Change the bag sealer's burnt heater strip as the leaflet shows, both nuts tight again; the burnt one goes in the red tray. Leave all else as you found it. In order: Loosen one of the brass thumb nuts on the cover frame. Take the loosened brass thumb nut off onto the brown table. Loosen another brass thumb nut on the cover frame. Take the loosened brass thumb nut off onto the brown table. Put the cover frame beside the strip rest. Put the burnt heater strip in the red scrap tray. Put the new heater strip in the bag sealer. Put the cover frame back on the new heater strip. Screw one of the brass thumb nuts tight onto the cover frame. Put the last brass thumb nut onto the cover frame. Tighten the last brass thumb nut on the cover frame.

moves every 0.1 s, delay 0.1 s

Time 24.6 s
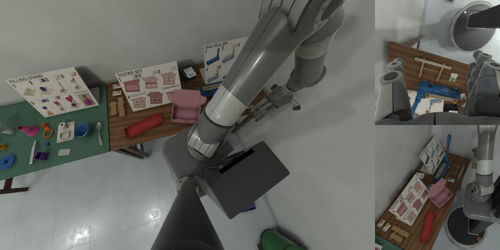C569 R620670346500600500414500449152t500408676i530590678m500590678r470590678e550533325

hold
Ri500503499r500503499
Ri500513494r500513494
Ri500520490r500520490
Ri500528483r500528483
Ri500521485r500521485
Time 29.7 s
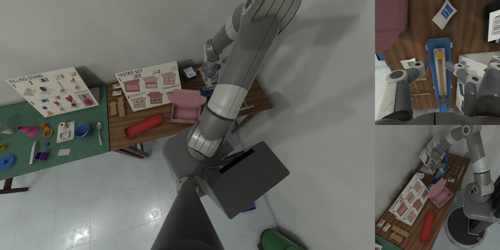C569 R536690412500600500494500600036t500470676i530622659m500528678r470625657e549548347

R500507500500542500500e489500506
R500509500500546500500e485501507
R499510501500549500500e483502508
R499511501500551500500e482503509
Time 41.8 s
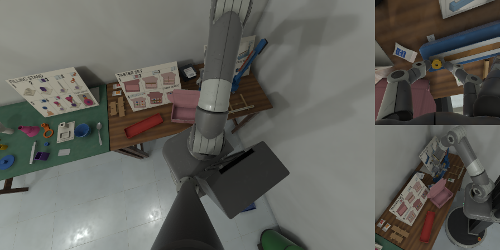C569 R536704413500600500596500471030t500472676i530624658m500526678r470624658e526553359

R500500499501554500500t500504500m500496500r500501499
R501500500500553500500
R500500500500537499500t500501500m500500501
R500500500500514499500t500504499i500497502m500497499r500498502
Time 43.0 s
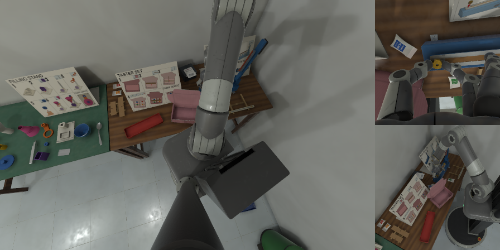C569 R536704413501600501594499533020t500477675i530607670m500520677r470607670e532553358

R500500500499445501500i500492505r500492505
R500500500499445501500i500492504r500492504
R500500499500445500500
R500500499500444500500i500496502r500496502
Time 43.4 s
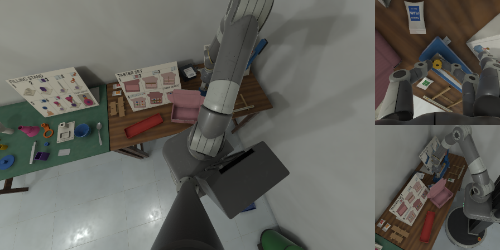C569 R536704413500600500535500594020t500477675i530598675m500520677r470598675e543554356

R500500499500444500500i500497501r500496501
R500500499500445500500
R499500499499446500500e523508496
R499500499499446500500
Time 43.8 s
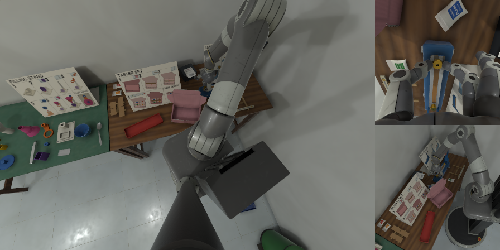C569 R536704413500600500451500587020t500477675i530595676m500521677r470594676e552557355

R500500499500447500500
R499500499500447500500
R499500499499448500500t500508497m500487495e520510497
R500500499499449500500
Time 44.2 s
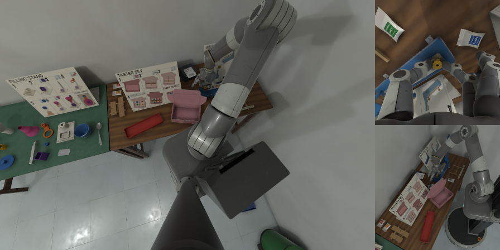C569 R536704413500600500403500522020t500477675i530595676m500520677r470594676e561560353

R500500499500458500500
R500500498500478500500m500486495e508504498
Rt500509497
R500500499m500485495
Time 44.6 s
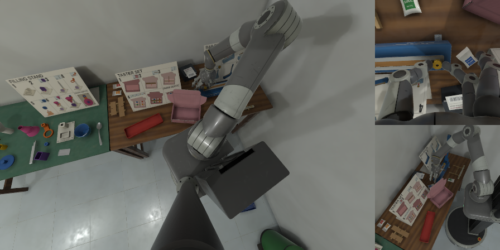C569 R536704413500600500402500483020t500477675i530595676m500520677r470594676e564563352

R500500499500501500500
Rt500506498m500491497
Rt500501500m500499500
R500500498500510500500t500499500m500501500e491495502
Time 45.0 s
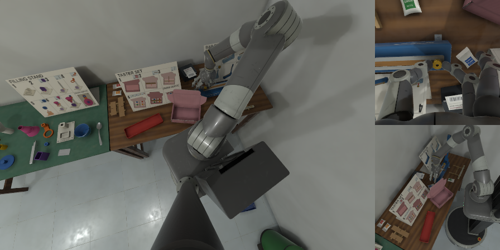C569 R536704413500600500402500483021t500476676i530595676m500521677r470594676e565563352

R500500499500531500500t500497500m500502500
R500500500500547500500m500502500
R500500501500552500500
R500500501500553500500i500504498r500504498
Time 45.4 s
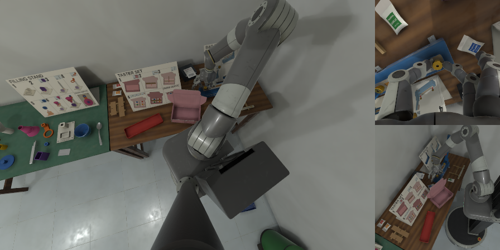C569 R536704413500600500410500544026t500474676i530595676m500523677r470594676e557559354

R500499500500554500500
R500499500500555500500i500508496r500508496
R500500500500556500500
R501500500500555500500
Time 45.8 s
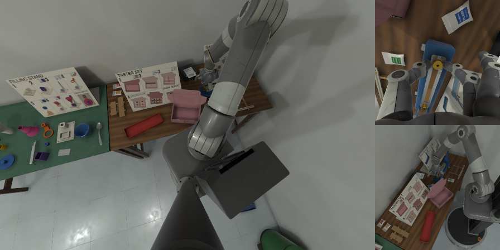C569 R536704413500600500475500597027t500473676i530602672m500524677r470601673e548556356

R500500499500555500500
R500500499500555500500t500499500i500511494m500501500r500511494
R500499500500555500500i500511493r500513493
R500499500500555500500i500510493r500510494
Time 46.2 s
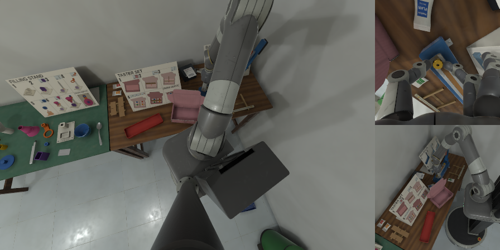C569 R536704413500600500558500582028t500473676i530611668m500524677r470611667e538554357

R500500500500554500500i500509493r500509493
R500500499500554500500i500509493m500501501r500509493e482499502
R500500499500555500500i500507494r500508494
R500500499500555500500i500505496r500505496
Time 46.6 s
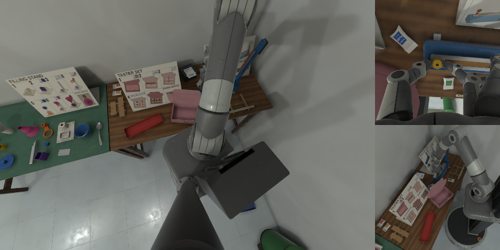C569 R536704413499600500600501509030t500473676i530621660m500525678r470622659e529553358

R500500500500555499500r500502498
R500500500500555499500t500504500i500502498m500495500r500502498
R499500500500555500500t500503499i500500501m500494498r500501500e479502502
R500500500500549500500t500507498i500495504m500489496r500494505
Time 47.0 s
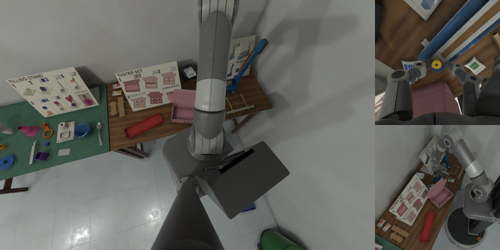C569 R536704413500600500578500437026t500474676i530624657m500523678r470624657e521553359

R501500500500528499500t500511496i500493506m500485494
R500500500500502499500i500492506r500490508
R501500499500474500500t500511497i500492506m500486496r500494504
R501500499500453500500i500492506m500486495r500497502
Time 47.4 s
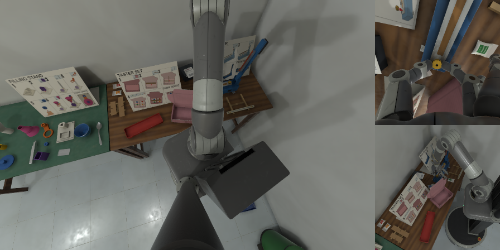C569 R536704413500600500565500424020t500476675i530616664m500519676r470610669e518554360

R501499500500445500500i500492505r500499501e526497497
R500500500500443500500i500492505
R500500500500444500500i500492505r500502499
R500500500500445500500i500492505
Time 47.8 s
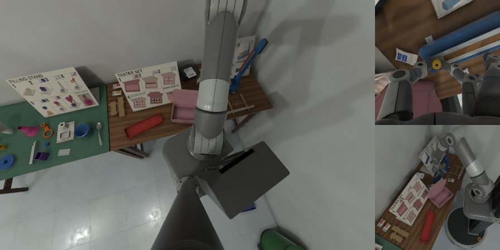C569 R536704413500600500600500490020t500476675i530607670m500519677r470608670e525553359

R500500500499445501500i500492504
R500500499499445501500i500492504
R500500499500445500500e524502496
R499500499500445500500
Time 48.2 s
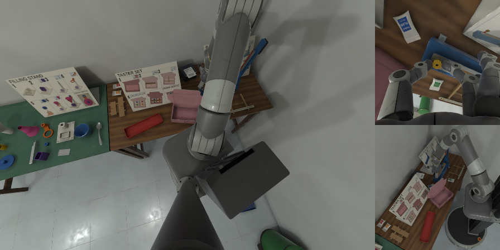C569 R536704413500600500564500577020t500477675i530597675m500520677r470608670e538553357

R499500499500445500500
R500500499500445500500
R500500499499445500500
R499500499499445500500
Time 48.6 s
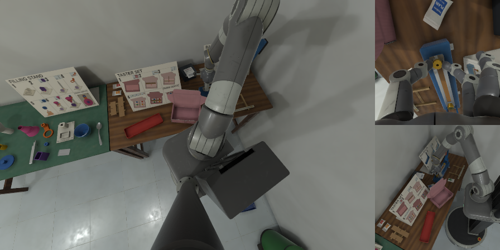C569 R536704413501600500482500598020t500477675i530596676m500520677r470608670e546555356

R499500499500445501500e524507496
R500500499500445501500
R500500499500446500500
R499500498500447499500
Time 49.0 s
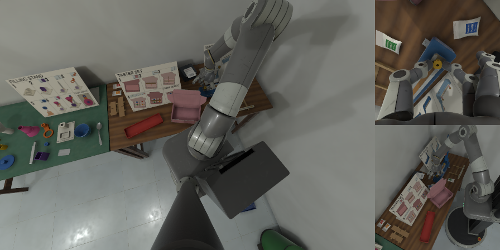C569 R536704413500600501414499551020t500477675i530596676m500520677r470608670e556558354

R500500498499449500500
R500500498499451500500e520510496
R500500498500467500500
hold
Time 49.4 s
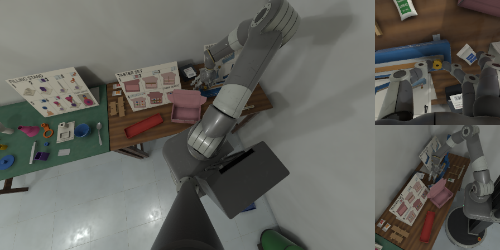C569 R536704413500600500401500487020t500477675i530596676m500520677r470608670e562561353

hold
R500500500500500500500
hold
hold
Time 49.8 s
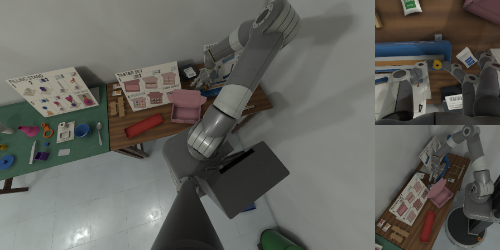C569 R536704413500600501402500482020t500477675i530596676m500520677r470608670e563562352

hold
Rt500508497i500499500m500486495
R500500498500501500500t500504499m500493498
R500500498500505500500t500499500i500501500m500500501
R500500498499523500500t500498500i500501500m500502500
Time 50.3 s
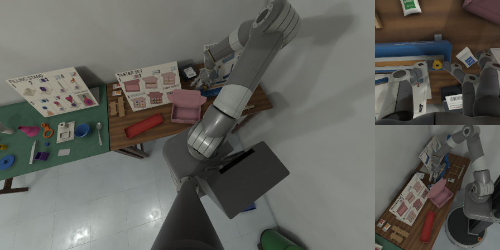C569 R536704413500600501401500486021t500476676i530595676m500521677r470608670e563561352

R500500499499543500500t500498500m500502500
R500500501500551499500
R500500501500552499500e485493503
R500500500500553500500
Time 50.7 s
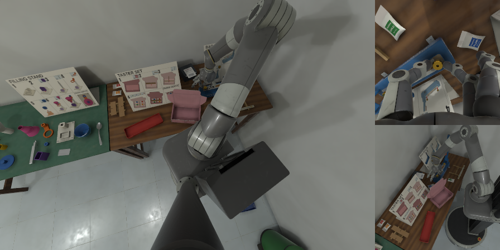C569 R536704413500600500417500556025t500474676i530596676m500523677r470608670e556558354

R501499500500554500500
R500499500500555500500m500500499
R500500500500555500500
R501500500500555500500
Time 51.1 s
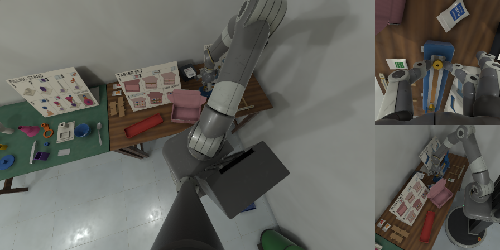C569 R536704413500600500488500599026t500474676i530596676m500524677r470608670e548556356

R500500500501554500500
R500500499500554500500e482496502
R500499499500554500500t500499500i500514492m500501501r500508494
R500500500500555500500i500517490r500509494
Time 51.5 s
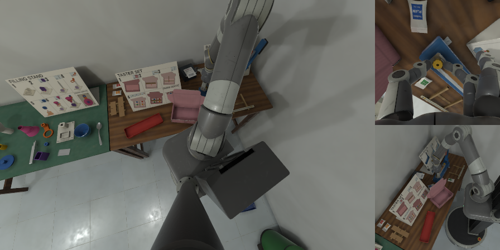C569 R536704413500600500567500574026t500474676i530598675m500524677r470610669e539553357

R499500500500554500500t500498500i500516490m500501501r500509493
R500500500500554499500i500513491r500508493e481498503
R500500499500554499500i500511492m500501500r500505496
R500500499500555500500i500509493
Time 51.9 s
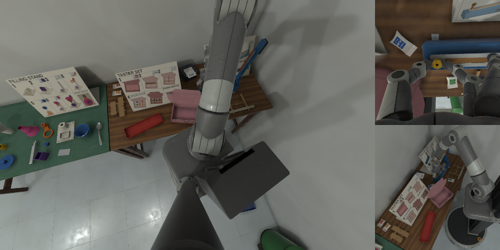C569 R536704413500600500600500497029t500473676i530618662m500525678r470617664e529553358

R500500500500555500500t500502500i500507495m500498500r500508493
R500500500500554500500m500498500r500505495
R500500500500552499500t500505499i500498502m500493498r500502498
R500500499500535499500t500509497i500493506m500488496r500497503
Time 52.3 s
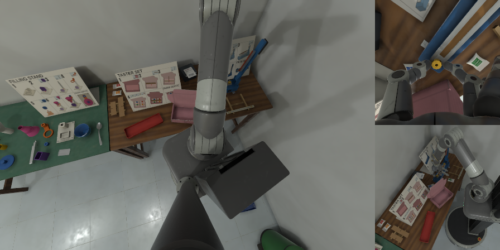C569 R536704413500600500564500423026t500474676i530624658m500523677r470621661e519554360

R499500499500511500500t500511496i500493506m500485495r500494505
R501500499500482500500i500492506r500492506e511498498
R501499500500457500500t500511497i500492506m500487496r500492506
R501499500500446500500i500492506r500494504
